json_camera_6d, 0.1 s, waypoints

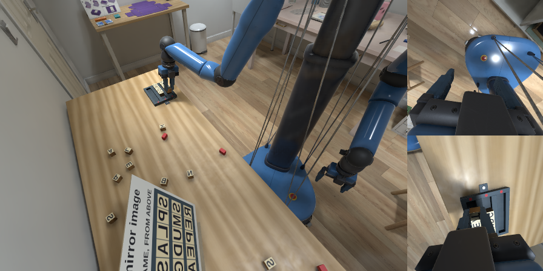R -190 -264 1016, -10 71 70, -84 31 -44, 25. L 577 219 843, 6 63 77, -84 -38 38, 94. Base. Camera 1448, -6 -63 -77
{"right": {"position": [-0.190, -0.264, 1.016], "rotation": [0.530, 0.636, -0.561, -0.841, 0.313, -0.440], "gripper": 0.025}, "left": {"position": [0.577, 0.219, 0.843], "rotation": [-0.536, 0.674, -0.509, -0.842, -0.384, 0.379], "gripper": 0.094}, "base": [0.000, 0.000, 0.000]}

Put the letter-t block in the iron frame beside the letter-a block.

{"right": {"position": [-0.187, -0.257, 1.027], "rotation": [0.524, 0.657, -0.542, -0.844, 0.313, -0.437], "gripper": 0.015}, "left": {"position": [0.577, 0.219, 0.843], "rotation": [-0.535, 0.670, -0.516, -0.844, -0.386, 0.374], "gripper": 0.094}, "base": [0.000, 0.000, 0.000]}
